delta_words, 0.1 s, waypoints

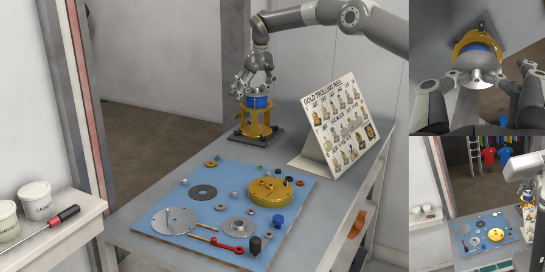R 194 518 1569, -5 99 13, -94 0 -33, 19, tips 0 -22 158, 30 94 176, 0 20 160, -30 94 176. Base. Camera 1522, -2 41 91, 100 4 0

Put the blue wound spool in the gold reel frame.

R right 1 down 50 near 2 tipaway 0 close 14t500511494i500501500m500481490r500501500 B500500500
